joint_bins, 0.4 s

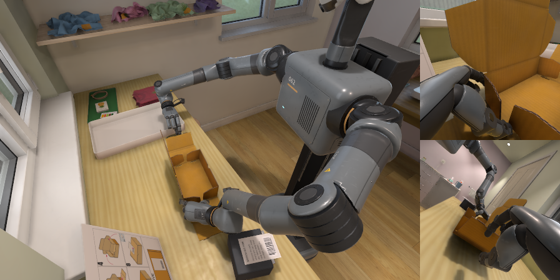R joints 33 61 -36 56 146 -93 -104, 513 -328 87, -1 62 -79, -2 79 62, 18, tips 17 23 124, 26 70 125, 6 44 75, -13 40 67. L joints 82 52 -121 108 139 29 2, 522 40 20, -1 -65 -76, -96 21 -17, 52, tips 27 1 123, 28 -92 125, 6 -44 74, -13 -41 65. Torso joints 681. Base. Camera 565 489 783, -19 -70 -69, -96 28 -2

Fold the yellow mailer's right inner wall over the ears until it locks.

113 134 140 174 121 155 148 48 128 128 128 128 128 128 128 128 128 128 128 128 129 128 128 128 129 128 128 130 128 128 128 128 128 128 128 128 128 128 128 128 127 128 128 128
